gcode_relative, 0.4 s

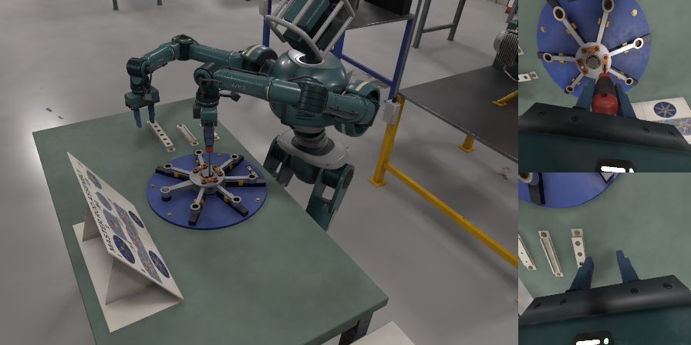R 414 -430 142, 0 0 -100, 99 -15 0, 42. L 427 -87 230, 1 0 -100, 66 75 1, 33. Base. Camera 1212 734 955, -63 -49 -60, -64 77 4

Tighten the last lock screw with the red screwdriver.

T2 G91 G1 X1.8 Y-0.7 Z-0.3 A-0.3 B0.0 C50.6 S0.0
